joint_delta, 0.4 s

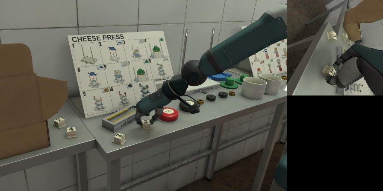R joints 60 12 118 6 -38, 320 -472 24, -22 -37 -90, 86 -51 0, 12, tips 15 27 124, 16 64 125, 6 44 67. Torso joints 458. Base. Camera 831 17 430, -65 -64 -40, -72 69 5

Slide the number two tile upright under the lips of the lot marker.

R490486566374355488t500504499i500496499m500500500
